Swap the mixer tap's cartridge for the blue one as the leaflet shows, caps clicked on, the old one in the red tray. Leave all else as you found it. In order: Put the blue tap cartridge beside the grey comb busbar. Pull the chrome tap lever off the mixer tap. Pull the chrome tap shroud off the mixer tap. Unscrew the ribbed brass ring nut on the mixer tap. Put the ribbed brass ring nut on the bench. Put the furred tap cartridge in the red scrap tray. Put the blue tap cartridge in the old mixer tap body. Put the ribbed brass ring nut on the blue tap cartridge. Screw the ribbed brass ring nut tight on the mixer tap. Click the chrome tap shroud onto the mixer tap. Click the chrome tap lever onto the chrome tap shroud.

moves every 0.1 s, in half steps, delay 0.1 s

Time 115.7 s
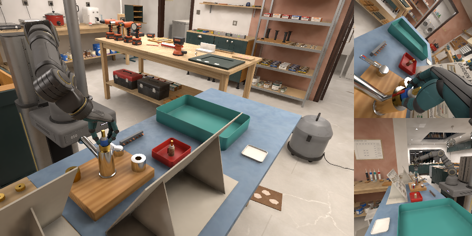C528 R447598391502600496583501555017t513523605i520553605m505553605e388534442

hold
hold
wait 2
R500500500500488500500
R500500500500474500500
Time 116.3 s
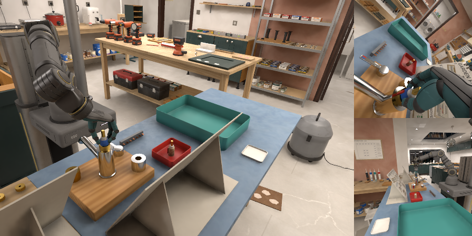C528 R447597391502600496583501555017t513523605i520553605m505553605e388534442

R500500500500462500500
R500500500500460500500
R500502500502472501500t502519494m500493498
hold
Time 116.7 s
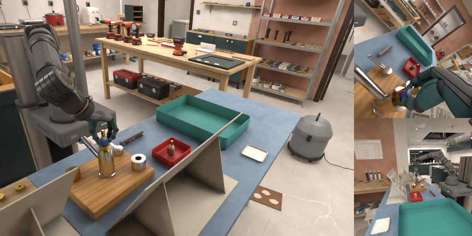C528 R447597391502600496572501569017t513523605i520554605m505553605e389536438

hold
R500500500500498500500
hold
hold
